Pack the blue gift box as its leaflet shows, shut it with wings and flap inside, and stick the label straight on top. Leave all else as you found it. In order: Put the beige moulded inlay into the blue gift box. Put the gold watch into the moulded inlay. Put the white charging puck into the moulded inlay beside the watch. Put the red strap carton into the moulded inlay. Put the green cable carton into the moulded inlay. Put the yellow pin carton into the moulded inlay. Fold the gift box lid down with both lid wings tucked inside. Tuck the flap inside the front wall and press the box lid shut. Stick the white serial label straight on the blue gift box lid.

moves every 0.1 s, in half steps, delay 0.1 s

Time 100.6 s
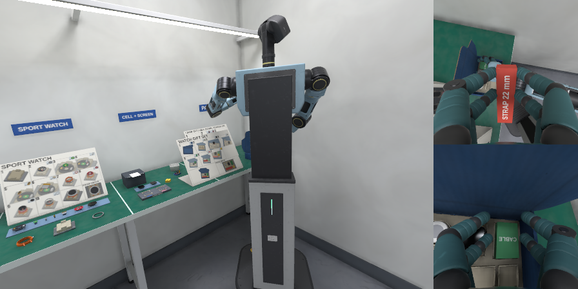C514 R580617654472567569576471559042t519471631i519529631m481529631r481472631e624545554 L584541625541586532572492431023t518521631i519481630m481481631r481520630e492523597

R501452496t500509498i500486497m500485496r500513497e535508490
R508426487502504502500t500514497i500480495m500479494r500520495e555518475
R520414474505508505500t500498501i500503501m500504501r500496501e566524458
R547422456508514511500e576534434
R573442437508518513500e583536413
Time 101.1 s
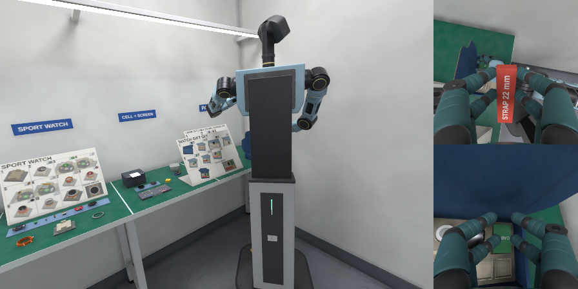C514 R584603650474565572579472554033t519474631i519523630m481523631r481477630e634549547 L584541625541585532572492431023t518521631i519481630m481481631r481520630e492523597

R593464425511520514500
R604478422509520515500 L502498498
R608484421504522513500
R610486421498524511500
R608488419492526512500e566494410
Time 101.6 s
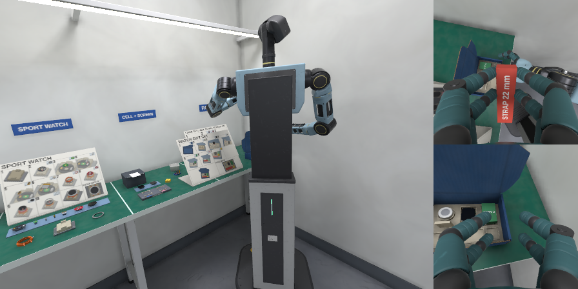C514 R603599636478560577588478542038t519472631i519527631m481527631r481473631e649554526 L584541625541586532572492431023t518521631i519481630m481481631r481520630e492523597

R603490424490526510500e562486421
R574492445491520508500
R541496469
hold
hold
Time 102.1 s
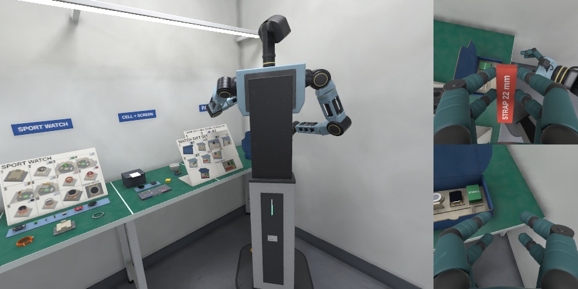C514 R616598625484563576593484532038t519472631i519527631m481527631r481473631e657552515 L584541625541586532572492431023t518521631i519481630m481481631r481520630e492523597

hold
R500498498
L501502496498502500500
L513516492489508506500
L530538485474518513500e541496513
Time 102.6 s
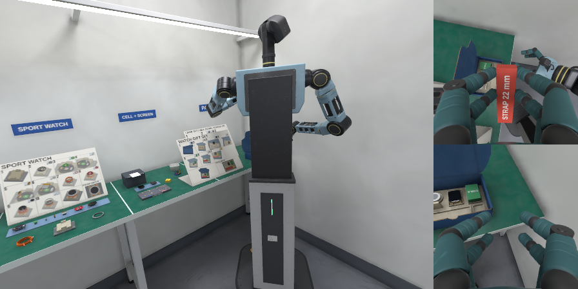C514 R616597625485563576593484532038t519472631i519527631m481527631r481473631e657552515 L585543624540587529571491430023t518521631i519481630m481481631r481520630e492523597

L548556474458530517500e564492522
L559560466448536519500e577486523
L556550462450536517500e576486520
L543532466463526510500e559486514
L523514478478516504500
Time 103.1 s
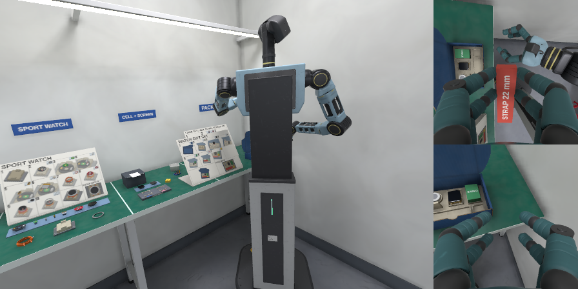C514 R617598626485563576593484532038t519472631i519527631m481527631r481473631e657552515 L595553617531595493556476421023t518521631i519481630m481481631r481520630e506521601

hold
hold
L497500496500500500500
L500500498
hold
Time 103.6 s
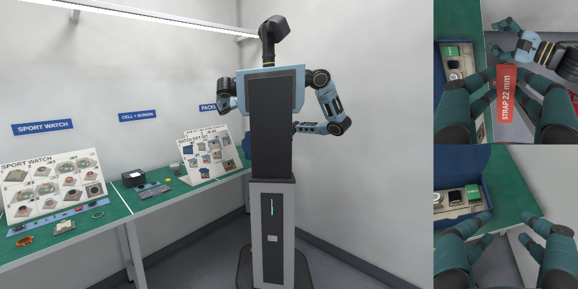C514 R616598625485563576593484532038t519472631i519527631m481527631r481473631e658552515 L596554617531595490555474421023t518521631i519481630m481481631r481520630e508521601

L488512512499500492500
L466536538495500481500
L444560562491500469500
L432576576489500461500
L435588572490498465500
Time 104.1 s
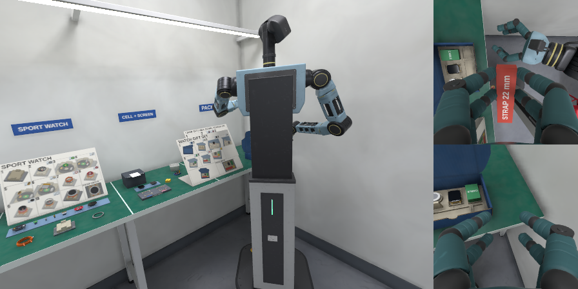C514 R616598625485563576593484532038t519472631i519527631m481527631r481473631e658552515 L588563626546588485549461422023t518521631i519481630m481481631r481520630e499526597

L449602557494498477500
L469614534501498492500
L491622508505500507500
L508626488507500519500
L517628479511500527500
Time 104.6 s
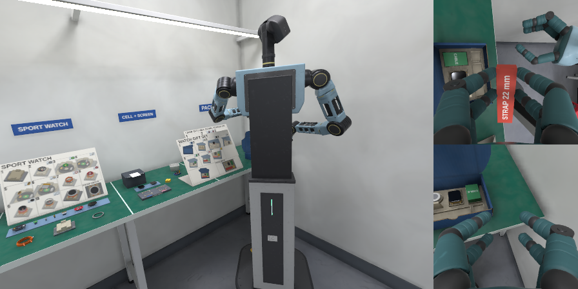C514 R616598625485563576593484532038t519472631i519527631m481527631r481473631e658552515 L584586631547587485549460423023t518521631i519481630m481481631r481520630e498533592

L510622488511500529500
L492612512511500531500e555506503
L480586526511500527500
L479550522
hold
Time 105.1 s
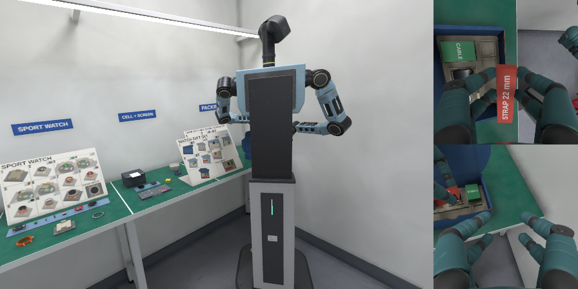C514 R616598625485563576593484532038t519472631i519527631m481527631r481473631e657552515 L583605634532594490554473421023t518521631i519481630m481481631r481520630e507535592

L494504503
hold
hold
L499516504500498502500
L495532509
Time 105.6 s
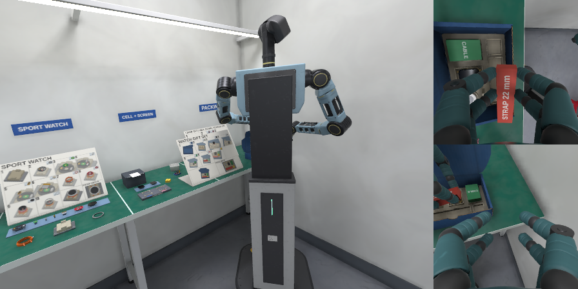C514 R616598625485563576593484532038t519472631i519527631m481527631r481473631e658552515 L582606635531595491555474420023t518521631i519481630m481481631r481520630e508535592

L495544509498498502500
L497544505
L498542500
L498540498
L499536496
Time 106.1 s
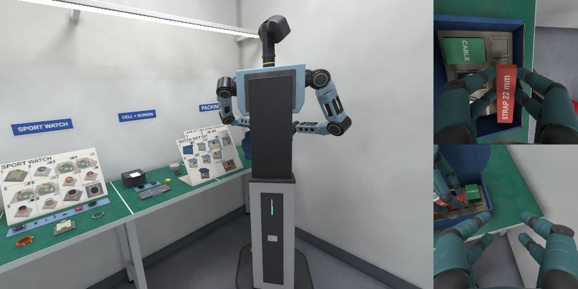C514 R616598625485563576593484532038t519472631i519527631m481527631r481473631e657552515 L582616636530595490556474421023t518521631i519481630m481481631r481520630e514536591

L497530496
L495520495
L493510493
hold
L495498495
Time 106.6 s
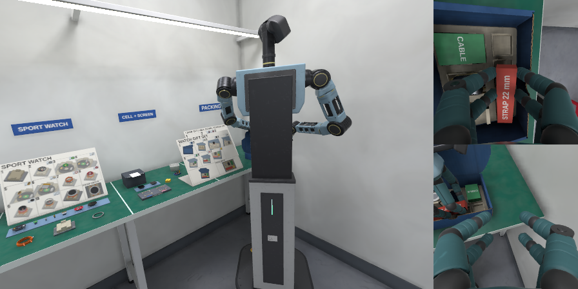C514 R616598625485563576593484532038t519472631i519527631m481527631r481473631e658552515 L581619635530595490556474421023t519521631i519481630m481481631r481520630e515537590

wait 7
Lt500497499i500504499m500506498r500494498
Lt500501500i500501500m500499500r500499500
Lt500502500i500498500m500498500r500502500
Lt500503500i500497500m500498500r500503500
hold
Lt500501500i500499500m500499500
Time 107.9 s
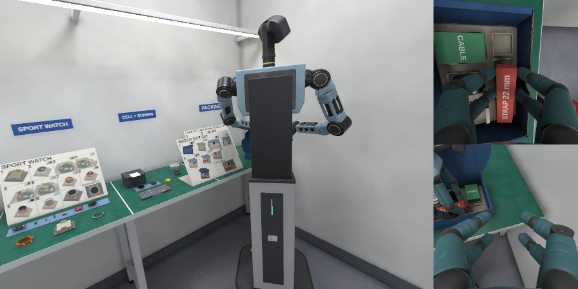C514 R616598625485563576593484532038t519472631i519527631m481527631r481473631e658552515 L581619635530595490556474421029t519524631i519478631m481478631r481522630e515537590

hold
hold
hold
hold
hold
hold
Lr500502500
hold
hold
hold
hold
hold
hold
Lr500502501
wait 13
R526502461503508504500 L499474496t500499500r500501500
R552504422503516506500 L499448494500500498500
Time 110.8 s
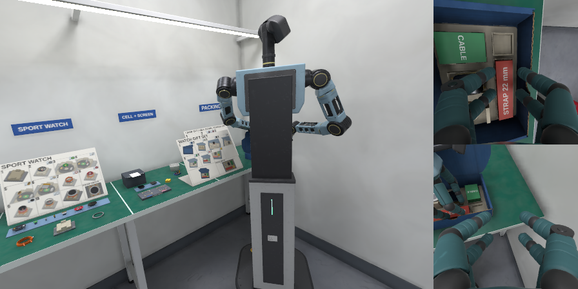C514 R617598625485563576594485531038t519472631i519527631m481527631r481473631e658552514 L581619635530595490556474421030t519524631i519478631m481478631r481523631e514537590

R575508390506524509500 L506416489501502492500i500499500m500499500
R583508380506526509500 L511396482501504484500e437486509
R585508378506528509500 L516378487504506475500t500501500e437482509
R585508380503528508500 L516368497503506471500i500499500m500499500e441478510
R583508380495528507500 L514362510503508467500e451476510
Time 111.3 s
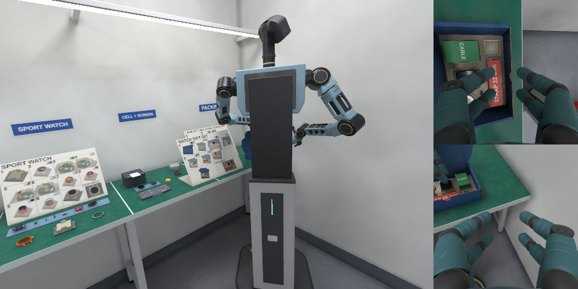C514 R631599604493560580598490516039t519472631i519527631m481528631r481473631e661546488 L583601633538592491552471420030t519523631i519477631m481477631r481524631e502535592

R583508380487530506500 L513360516503508467500i500499500e461474511
R585508380479530506500 L513360518503508471500
R586506382475530506500 L515360518505508479500
R586506382473528507500e526418437 L515362518508510499500
R580506387475526506500e526418447 L517366517512510520500
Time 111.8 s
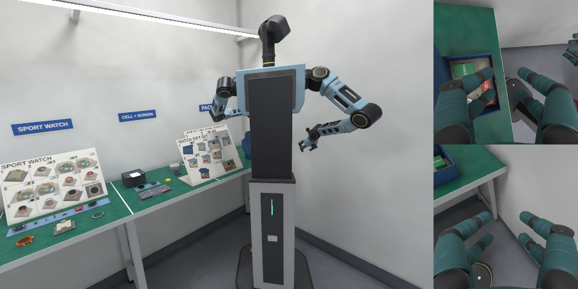C514 R650601578505570571600497496039t519472631i519527631m481528631r481473631e664532470 L587570637554584491541465416032t519524631i519476631m481476631r481524631e497528595

R557504419481520505500 L519370515514510536500
R533502454 L519372515518508544500
L517372515518508546500
L514378514518508544500
L510410509512506533500
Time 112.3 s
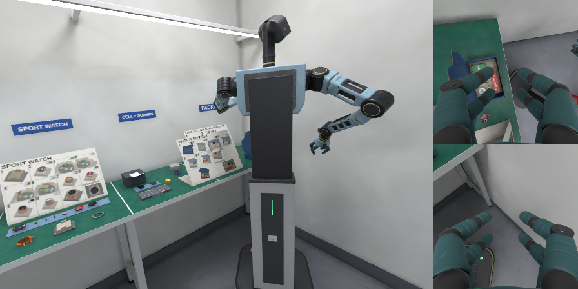C514 R658601567509576565599499488039t519472631i519527631m481528631r481473631e666524465 L590545640529596499542486410032t519524631i519476631m481476631r481524631e510512604

hold
hold
hold
hold
hold
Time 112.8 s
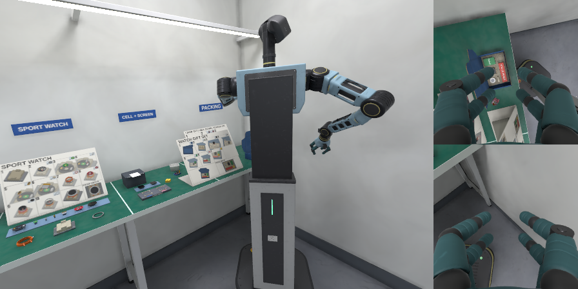C514 R658601567509576565599499487039t519472631i519527631m481528631r481473631e666524465 L591539641521598501542492410032t519524631i519476631m481476631r481524631e514507606

hold
hold
R498500498
R496502499
hold
hold
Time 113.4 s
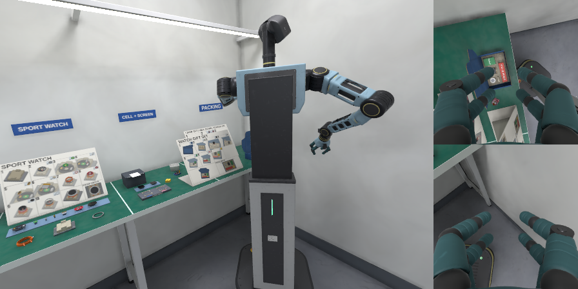C514 R657602567509576565599499487039t519472631i519527631m481528631r481473631e666524465 L591539641521598501542492410032t519524631i519476631m481476631r481524631e514507606

R498498498
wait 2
B499501501
B497505504
B494511509
B490517515
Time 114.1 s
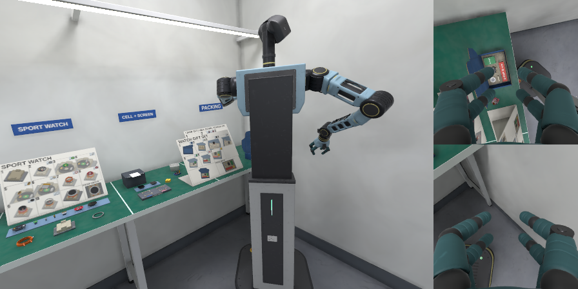C514 R654602568508576565599499489039t519472631i519527631m481528631r481473631e664524466 L586539641521598502543492410032t519524631i519476631m481476631r481524631e511507604

B486523520
B482529524
B479534529
B476539534
B473543537
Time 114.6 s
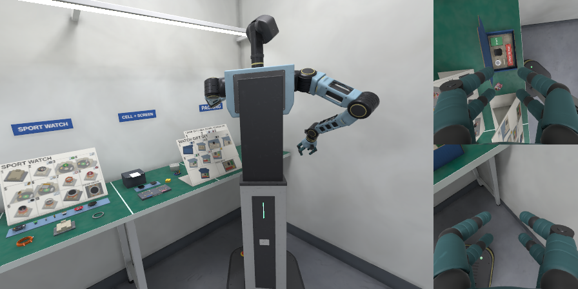C514 R628602570501576565600499499039t519472631i519527631m481528631r481473631e650524469 L553539635521598504552492415032t519524631i519476631m481476631r481524631e484507593

B471547541
B468551544
B465555547
B463557550
B462559552
